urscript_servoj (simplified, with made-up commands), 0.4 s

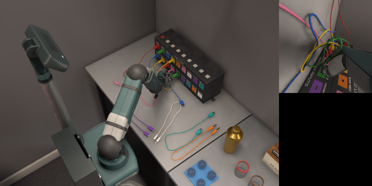R joints -33 58 96 -40 -70, 656 362 52, 84 -12 -52, 14 99 0, 1, tips 15 35 125, 16 58 126, 7 43 74. Torso joints 697. Base. Camera -115 -640 1497, 29 55 -78, 84 -54 -6
servoj([-0.5827, 1.0148, 1.6794, -0.6956, -1.2141])
rq_move(253)
set_thumb([0.015, 0.035, 0.125])
set_index([0.016, 0.058, 0.126])
set_middle([0.007, 0.043, 0.074])
set_torso([0.697])
set_base([0.000, 0.000, 0.0000])

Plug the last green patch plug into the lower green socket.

servoj([-0.5768, 1.0224, 1.6606, -0.6836, -1.2161])
rq_move(255)
set_thumb([0.016, 0.046, 0.121])
set_index([0.018, 0.047, 0.123])
set_middle([0.007, 0.043, 0.070])
set_base([0.000, 0.000, 0.0001])
